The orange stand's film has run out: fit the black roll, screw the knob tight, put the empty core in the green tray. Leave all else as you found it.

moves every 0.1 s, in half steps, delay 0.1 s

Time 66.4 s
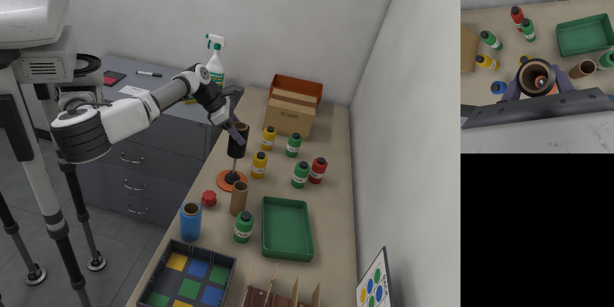C538 R525641451566575497496500400058e439595375

R500574498
R498558500
R498542500
R498534500e504512499
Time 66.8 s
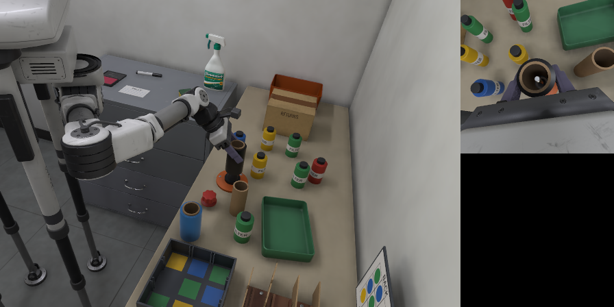C538 R525657451566575497496500400058e441604374

R500528500
R500522500
R500512498
hold
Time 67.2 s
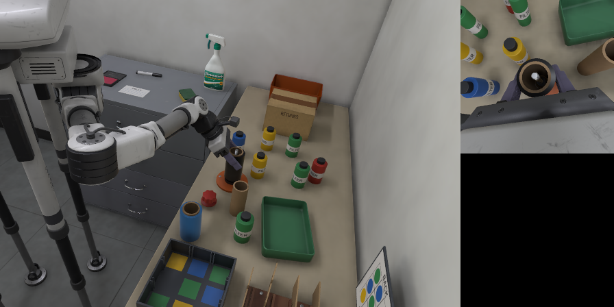C538 R525664451566575498496500400058e442607374

hold
R500504500498500500524
hold
hold
